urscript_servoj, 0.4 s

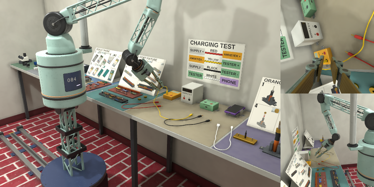R joints -40 65 142 -29 -68 88, 410 517 126, 14 70 -70, -39 -61 -69, 24. Torso joints 325. Base. Camera 1479 -757 670, -66 67 -34, 71 70 -1
servoj([-0.6957, 1.1413, 2.4709, -0.5083, -1.1880, 1.5319])
rq_move(220)
set_torso([0.325])
set_base([0.000, 0.000, 0.0000])

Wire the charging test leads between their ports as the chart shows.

servoj([-0.7373, 1.0876, 2.4915, -0.3245, -1.0726, 0.8917])
set_base([0.000, 0.000, 0.0001])
